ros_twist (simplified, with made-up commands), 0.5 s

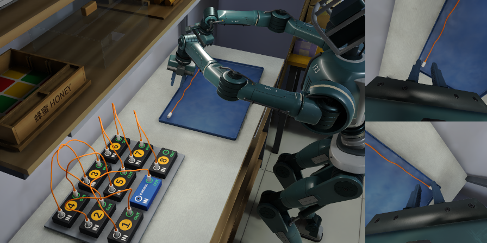R 692 -162 961, 35 -15 -93, 80 -48 38, 27. L 642 139 960, 22 3 -97, -92 -33 -22, 27. Base. Camera 9 1296 1882, 35 -67 -65, -89 -46 0

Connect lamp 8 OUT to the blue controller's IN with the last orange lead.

right_twist: {linear: {x: -0.008, y: -0.063, z: -0.060}, angular: {x: -0.52, y: 0.21, z: 0.45}}
right_gripper: {position: 0.027}
left_twist: {linear: {x: -0.001, y: 0.033, z: -0.059}, angular: {x: 0.50, y: 0.13, z: -0.28}}
left_gripper: {position: 0.027}
cmd_vel: {linear: {x: 0.000, y: 0.000}, angular: {z: 0.000}}
